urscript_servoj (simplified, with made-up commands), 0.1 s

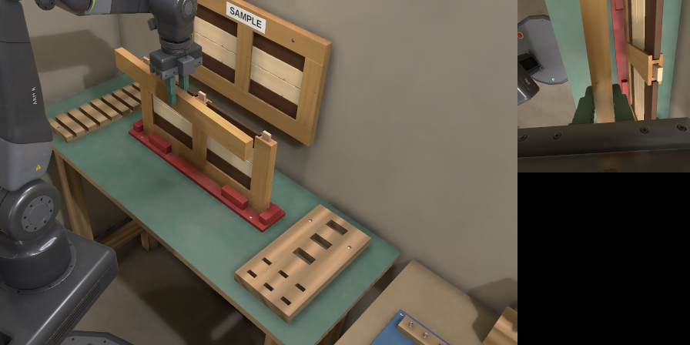R joints 7 18 90 0 72 -75, 463 -113 290, 0 0 -100, 93 -37 0, 22. Torso joints 471. Base. Camera -413 -644 973, 70 25 -66, 40 -91 8
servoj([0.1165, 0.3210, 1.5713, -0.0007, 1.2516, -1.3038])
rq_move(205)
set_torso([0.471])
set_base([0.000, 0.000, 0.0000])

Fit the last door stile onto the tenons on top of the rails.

servoj([0.1298, 0.4041, 1.3907, -0.0007, 1.3493, -1.3520])
rq_move(255)
